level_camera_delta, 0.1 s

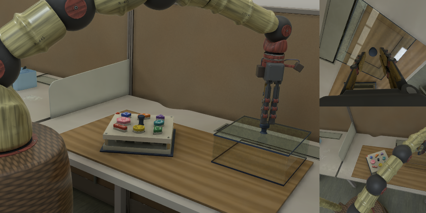R 364 390 1157, 0 100 0, -5 0 -100, 46. Base. Camera 564, 1 31 95, 100 -4 0

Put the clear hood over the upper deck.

R500513500500499500500 B500500500
